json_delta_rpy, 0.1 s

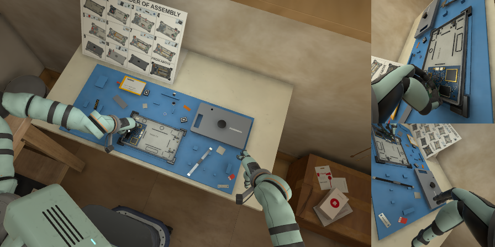R 468 -345 123, 0 0 -100, 87 50 -1, 81, tips 13 -10 103, 18 89 104, 3 90 105. L 482 96 17, 0 14 -99, -79 61 9, 0, tips 15 -30 89, 16 -48 90, 5 -37 57. Base. Camera 223 -205 996, 35 10 -93, 36 -93 3

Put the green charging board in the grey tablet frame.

{"left": {"position": {"x": 0.0, "y": 0.0, "z": 3.2}}}
